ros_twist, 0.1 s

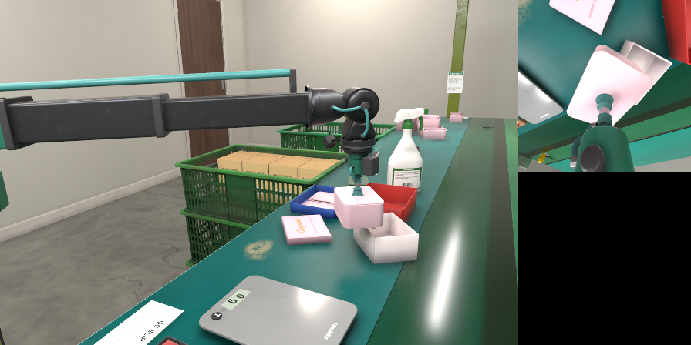R 894 547 138, 2 0 -100, 27 96 1, 0. Camera 1119 -194 407, -52 81 -27, 85 52 -4

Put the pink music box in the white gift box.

twist: {linear: {x: 0.117, y: 0.146, z: -0.030}, angular: {x: -0.01, y: 0.00, z: 0.31}}
gripper: {position: 0.000}
